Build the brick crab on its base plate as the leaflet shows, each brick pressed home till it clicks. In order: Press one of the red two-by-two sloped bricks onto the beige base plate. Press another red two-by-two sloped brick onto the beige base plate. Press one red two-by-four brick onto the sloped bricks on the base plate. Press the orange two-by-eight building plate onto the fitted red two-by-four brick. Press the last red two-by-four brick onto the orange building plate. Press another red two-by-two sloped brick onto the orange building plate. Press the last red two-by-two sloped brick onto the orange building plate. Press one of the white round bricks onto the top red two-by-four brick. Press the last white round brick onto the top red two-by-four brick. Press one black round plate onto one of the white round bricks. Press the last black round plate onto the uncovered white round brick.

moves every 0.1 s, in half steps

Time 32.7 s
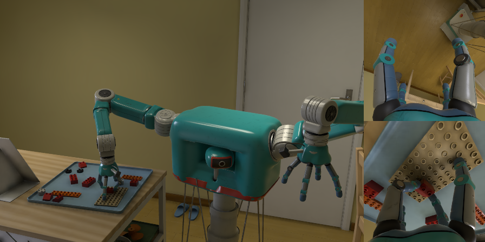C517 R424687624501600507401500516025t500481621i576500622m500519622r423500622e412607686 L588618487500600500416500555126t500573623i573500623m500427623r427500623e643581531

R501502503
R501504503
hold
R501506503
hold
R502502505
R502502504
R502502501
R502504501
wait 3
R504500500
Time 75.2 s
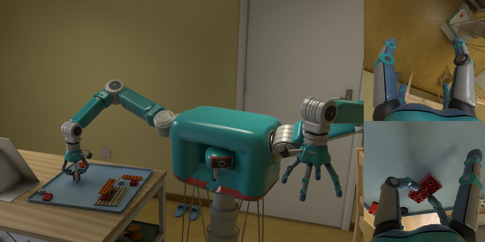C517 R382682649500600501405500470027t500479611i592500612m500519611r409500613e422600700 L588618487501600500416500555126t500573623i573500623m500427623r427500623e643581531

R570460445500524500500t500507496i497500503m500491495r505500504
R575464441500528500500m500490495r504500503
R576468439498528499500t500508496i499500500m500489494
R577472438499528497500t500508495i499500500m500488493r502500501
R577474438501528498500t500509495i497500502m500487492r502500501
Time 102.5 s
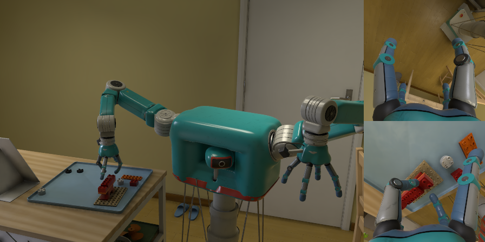C517 R423668629501600500599499483035t500477622i593500611m500525622r403500608e422599699 L588618487501600500416500555126t500573623i573500623m500427623r427500623e643581531

R451436498500528500500t500496501i501500499
R426464493500538500500t500497501i504500496m500502501
R406490491500542500500r498500498
R399504491500542500500
R398504493502544501500
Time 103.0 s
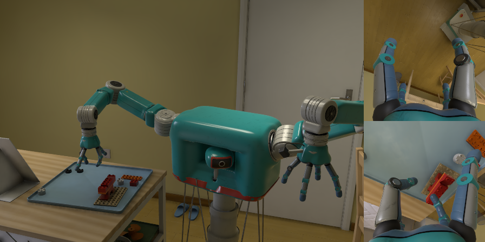C517 R403660627501600500587499451041t500473623i592500612m500527623r406500611e420600697 L588618487500600500416500555126t500573623i573500623m500427623r427500623e643581531

R398504493501544503500
R399504491499544502500
R399504491500544500500i502500498
R398502493502544501500
R398502493501542503500i504500496
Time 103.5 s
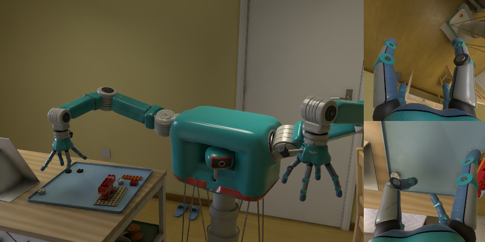C517 R375661625501600500560499420042t500473623i592500613m500527623r405500610e412605686 L588618487500600500416500555126t500573623i573500623m500427623r427500623e643581531

R399504491501542503500
R402512491501544503500e475522431
R413526492499542502500
R445550496499532502500
R477572501501522503500
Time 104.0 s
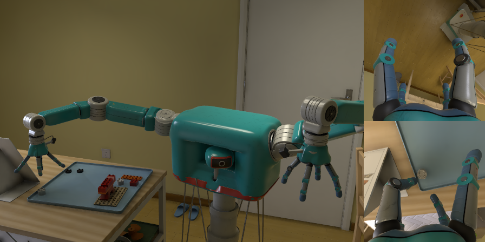C517 R352668623501600500526499403042t500473623i592500612m500527623r405500610e406613670 L588618487500600500416500555126t500573623i573500623m500427623r427500623e643581531

R495562502
R499544502i502500498
R502522501
Ri504500496
hold
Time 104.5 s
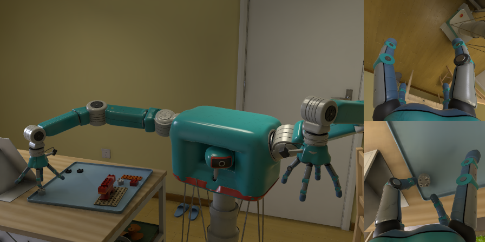C517 R351679623500600500522500402042t500473623i591500613m500527623r405500610e406617669 L588618487501600500416500555126t500573623i573500623m500427623r427500623e643581531

hold
hold
R500518500
R500538500
R500544500
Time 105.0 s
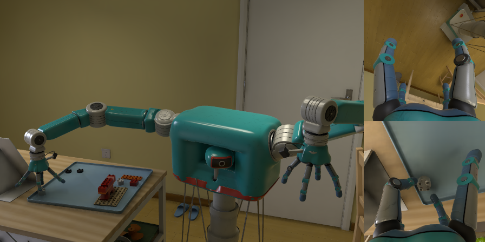C517 R351684623500600500522500402042t500473623i592500612m500527623r405500610e405619669 L588618487501600500416500555126t500573623i573500623m500427623r427500623e643581531

R500534500i502500498
R502518501
Ri504500496
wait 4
Rt500504500m500495500r498500499
hold
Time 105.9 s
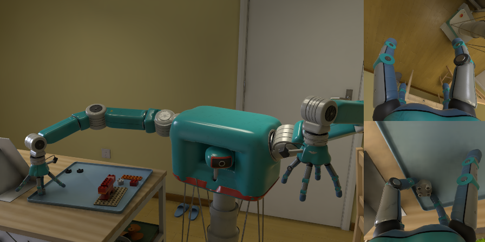C517 R351688623500600500522500402041t500473623i592500612m500527623r405500610e405621668 L588618487501600500416500555126t500573623i573500623m500427623r427500623e643581531

Rt500504500m500494500
Rt500504500m500494500
Rt500504500m500494500
Rt500504500m500494499
Rt500505498i504500497m500491496
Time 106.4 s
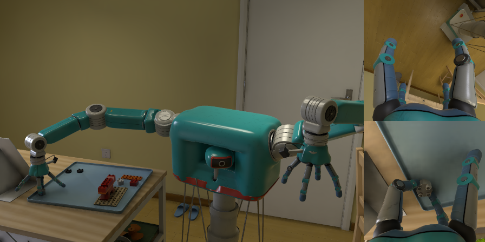C517 R351688623500600500522500402029t500478623i592500612m500520624r404500608e405621668 L588618487501600500416500555126t500573623i573500623m500427623r427500623e643581531

Rt500517491i502500499m500474485r504500503
Rt500528482i498500501m500462470r505500504
Rt500530479i494500504m500460466r505500504
R502496501500502500500t500530479i494500505m500460466r505500504
R517480498500506500500i496500503r505500504
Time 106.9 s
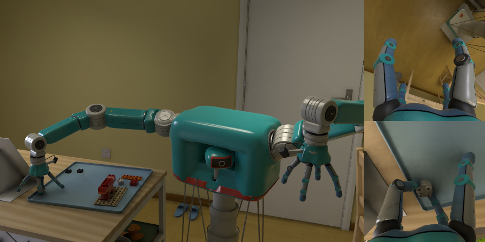C517 R351688623500600500521500402025t500481622i586500617m500519622r410500613e405621668 L588618487501600500416500555126t500573623i573500623m500427623r427500623e643581531

R537462496500512500500t500529480r505500504
R562454492500528500500i499500501r506500504
R584454490500546500500
R596458488498552499500r506500503
R599464487499554497500r506500503
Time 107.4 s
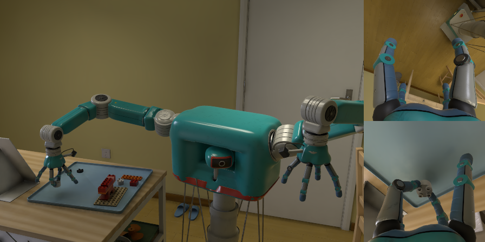C517 R371677620499600500486500401025t500481622i585500618m500519622r417500618e409612679 L588618487501600500416500555126t500573623i573500623m500427623r427500623e643581531

R601466488501554498500r506500503
R601468488501554498500
R601470488499556497500r504500502
R600470485499556497500
R600470485501554498500
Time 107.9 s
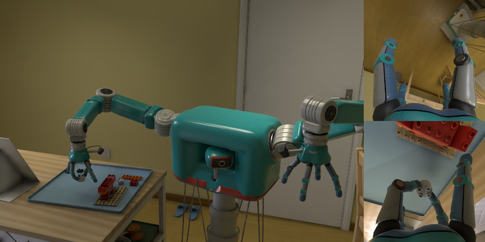C517 R398669616500600500439500421025t500481622i584500618m500519622r423500621e412606686 L588618487501600500416500555126t500573623i573500623m500427623r427500623e643581531

R599472487501554498500
R595480490500552500500
R588490490500546500500e499490490
R565504491499530497500
R540512495499514497500
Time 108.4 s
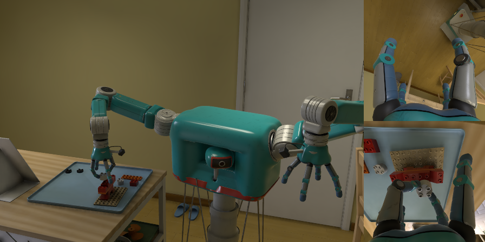C517 R420667613500600500414500449025t500481622i584500618m500519622r423500621e412603684 L589618487501600500416500555126t500573623i573500623m500427623r427500623e643581531

R519512499
hold
hold
hold
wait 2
R499500502
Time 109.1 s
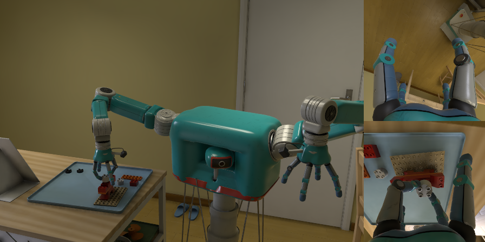C517 R421669613500600500414500449025t500481622i584500618m500519622r423500621e412604684 L588618487501600500416500555126t500573623i573500623m500427623r427500623e643581531

R498504503502502501500
hold
hold
R500498500
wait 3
R502504501
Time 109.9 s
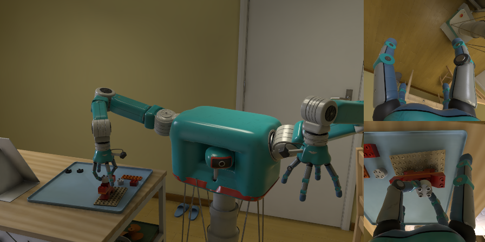C517 R421669613500600500413500450025t500481622i584500618m500519622r423500621e412604683 L588618487501600500416500555126t500573623i573500623m500427623r427500623e643581531

R502510501498498499500
R502512501
R499512502
R499514502
R499514502
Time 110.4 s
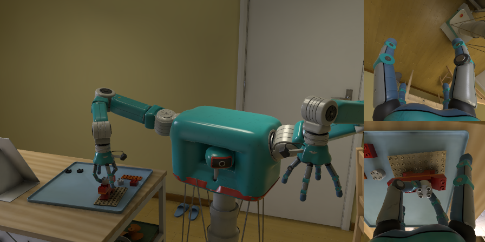C517 R421672613500600500414500449025t500481622i584500618m500519622r423500621e411605683 L589618487500600500416500555126t500573623i573500623m500427623r427500623e643581531

hold
hold
hold
R499498502500500500500t500516492m500476487
Rt500501500i501500500m500499500
R499498502t500499500m500501500
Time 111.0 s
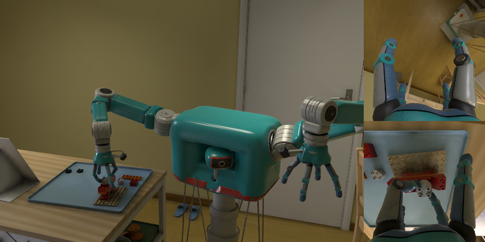C517 R421671613500600499414500449027t500479622i584500618m500520623r423500621e412605684 L588618487501600500416500555126t500573623i573500623m500427623r427500623e643581531

R501496503t500498500m500502500
R501492503t500497499m500503499
R500484500t500495500i503500498m500506500r494500497
R500474500t500494500i507500495m500507500r488500493
R502470501t500496501i509500493m500505501r486500492
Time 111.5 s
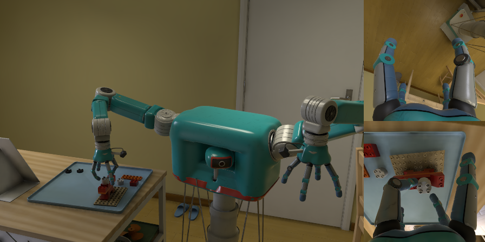C517 R421668613500600499414500450040t500473622i588500615m500526623r417500618e412604684 L588618487500600500416500555126t500573623i573500623m500427623r427500623e643581531

R501472503r487500491
R499476502i506500495r491500493
R500486500r494500495
Rr496500497
Ri502500499
hold
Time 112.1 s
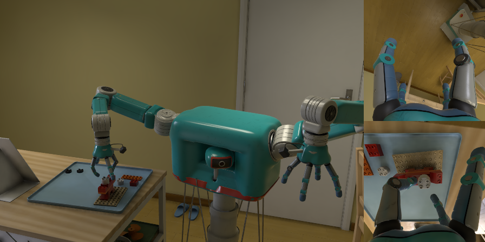C517 R421664613500600499414500450043t500472623i596500609m500528623r404500609e413603685 L588618487501600500416500555126t500573623i573500623m500427623r427500623e643581531

hold
L502496501
Re499496497 L502492501e503504495
Ri502500498 L501486503e502502492
Re498488496 L502484501e502498492
Re498486496 L499480502e501494494
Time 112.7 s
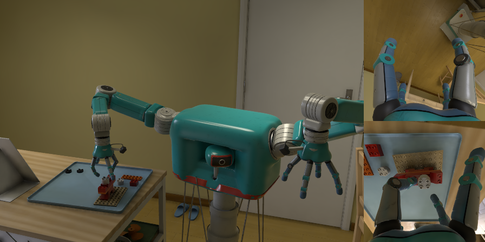C517 R421664613500600500414500450043t500472623i595500610m500528623r404500609e412601684 L589616487501600500416500555126t500573623i573500623m500427623r427500623e643581530

R500500500e498484496 L499476502e501488494
Re496482495 L502472501e500484496
Re496480495 L502468501e502480497
Re496478495 L502466501e500478496
R501500503e495476493 L502464501e500474496
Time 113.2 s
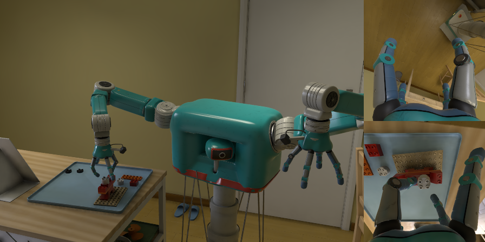C517 R421664613500600499414500449043t500472623i595500610m500528623r404500609e411596683 L589608487501600500416500555126t500573623i573500623m500427623r427500623e643576528

Re495476493 L500462500e500470496
Re495474493 L499458502e500468496
R502498501e494474490 L501456503e500468496
Re494476490 L502456501e500466496
Re494476490 L500454500e500466496
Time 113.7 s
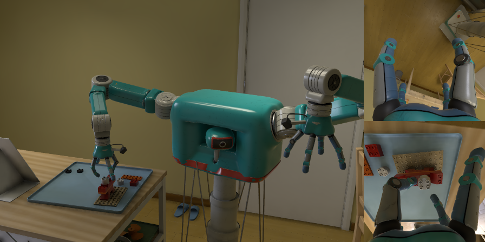C517 R421664613500600500414500449043t500472623i595500610m500528623r404500609e410589681 L589597487501600500416501555126t500573623i573500623m500427623r427500623e643567527

Re494474490 L500454500e500464496
Re494474490 L500454500e500464496
Re494476490 L501452503e500464496
Re495476488 L501454503e499464497
Re494480490 L500454500e499466497
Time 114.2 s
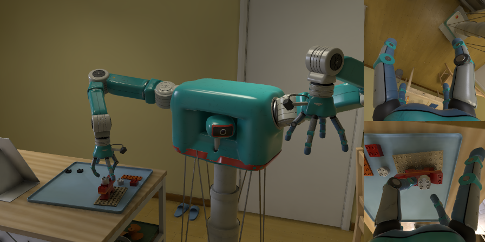C517 R421665613500600500414500449043t500472623i595500610m500528623r404500609e408582678 L588585487501600500416501555126t500573623i573500623m500427623r427500623e643557526

Re496480491 L500456500e498468495
Re496480491 L502458501e500468496
Re495480488 L502460501e502468497
R502498504e497480489 L501462503e502466497
R502496501e497482489 L501464503e502472497
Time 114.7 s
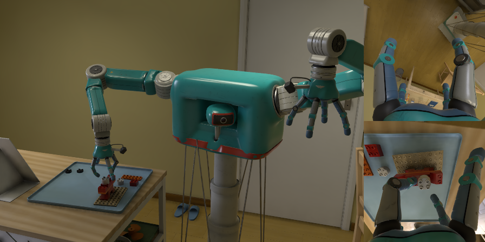C517 R421664613500600500414500449043t500472623i595500610m500528623r404500609e407577675 L588574487501600500416501555126t500573623i573500623m500427623r427500623e643548525

Re498486492 L502468501e499478497
Re499490493 L500472500e499482497
Re498490495 L500472500e500484496
L501476503e500488496
R502496501 L501482503e499492497
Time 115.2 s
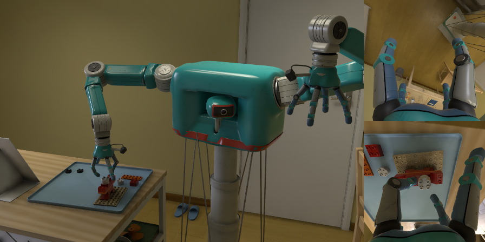C517 R421664613500600500414500449043t500472623i595500610m500528623r404500609e407574673 L588567487501600500416501555126t500573623i573500623m500427623r427500623e643543524

L502486501e499498497
L502490501e500502496
hold
hold
hold
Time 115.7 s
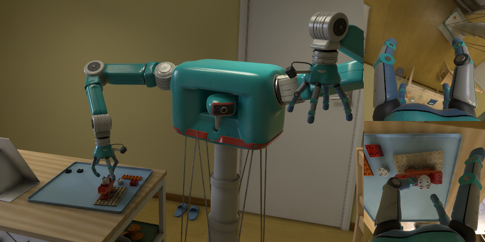C517 R421664613500600499414500449043t500472623i595500610m500528623r404500609e407573673 L588566487501600500416501555126t500573623i573500623m500427623r427500623e642543523

R506486522500504500500
R514480545500508500500
R522490570500514500500
R529508587500518500500
R529522595501522498500
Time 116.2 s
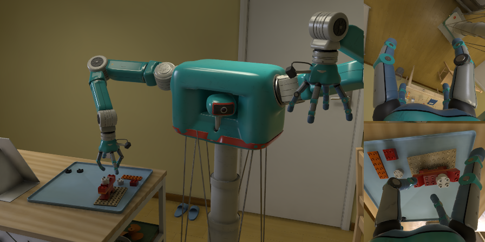C517 R425663627500600500409500458043t500472623i595500610m500528623r404500609e409568684 L588566487501600500416501555126t500573623i573500623m500427623r427500623e642543523

R528532592501522498500
R526544579500520500500
R522552563500516500500
R512550539500510500500
R506540517
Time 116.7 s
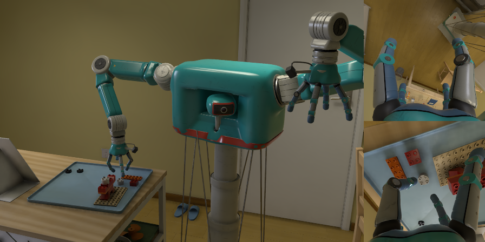C517 R431676646500600500404500473043t500472623i595500610m500528623r404500609e412570692 L588565487501600500416501555126t500573623i573500623m500427623r427500623e642543523

R502522505
hold
R502498501
hold
hold
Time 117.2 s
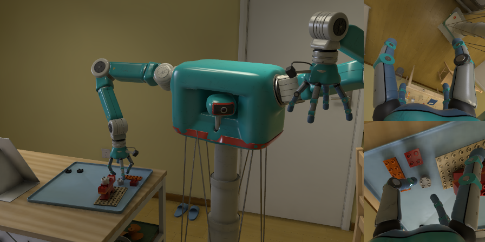C517 R432679646500600500404500473043t500472623i595500610m500528623r404500609e412573691 L588565487501600500416501555126t500573623i573500623m500427623r427500623e642543523

hold
R497518501500498500500
R495538502500496500500e493528480
R495544502500496500500e494532483
R496536500e497532485
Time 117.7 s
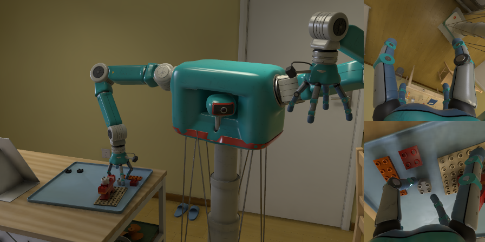C517 R430687646500600500404500471043t500472623i595500610m500528623r404500609e411577688 L588566487501600500416501555126t500573623i573500623m500427623r427500623e642543523

R500520500
hold
hold
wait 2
R501498503t500504500i501500499m500495500
R500498504
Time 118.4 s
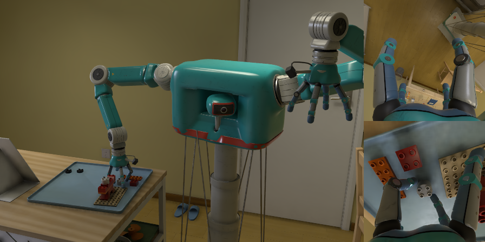C517 R430689646500600500404500471039t500474623i595500610m500526623r404500609e411580688 L588565487501600500416501555126t500573623i573500623m500427623r427500623e642543523

Rt500504500m500494500
Rt500504501i502500498m500494500
Rt500504501m500494500
Rt500505500m500494500
Rt500502499m500497499
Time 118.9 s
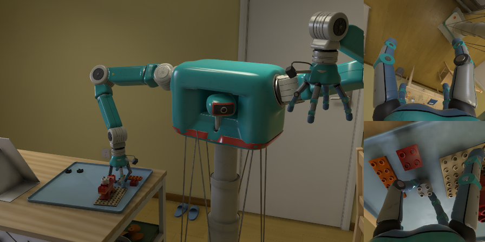C517 R430689647500600500404500471029t500478624i594500610m500520624r404500609e411579688 L588565487501600500416501555126t500573623i573500623m500427623r427500623e642543523

Rt500514493i501500499m500481490r502500502
Rt500525485i498500501m500466476r505500504
R500492500t500531478i496500504m500459464
R500470500i495500504r505500504
R498442496i495500503m500460466r505500504
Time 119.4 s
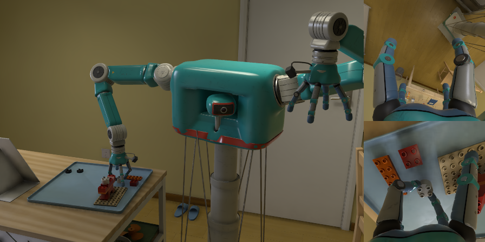C517 R430684646500600500404500471025t500481622i589500614m500519623r409500613e411577689 L588565487501600500416501555126t500573623i573500623m500427623r427500623e642543523

R495416488t500529480i496500503r505500504
R493404475500498500500i496500503r506500504
R486414451500496500500i495500503r506500504
R478436430500494500500i498500502
R472468415501494498500m500459465r505500503
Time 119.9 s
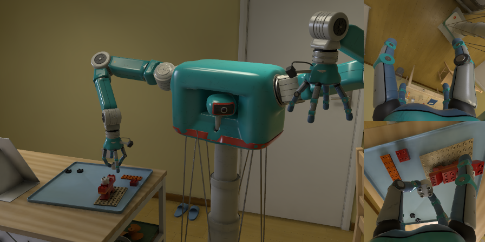C517 R426664634500600500405500468025t500481622i583500619m500519623r416500618e412565690 L589565487501600500416501555126t500573623i573500623m500427623r427500623e642543523

R472496415501494498500i498500501
R482518439
R491528467
R498518487499500502500
R501504498i498500501r501500501
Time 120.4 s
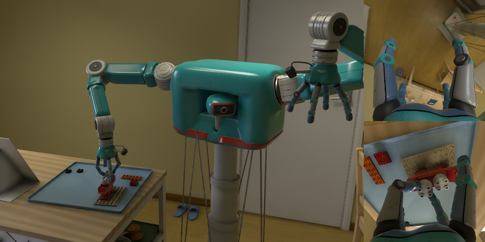C517 R423668622500600500406500466025t500481622i581500620m500519623r420500620e408573679 L588565487501600500416501555126t500573623i573500623m500427623r427500623e642543523

hold
hold
Ri498500501r498500498
Rr496500497
hold
Rr502500501
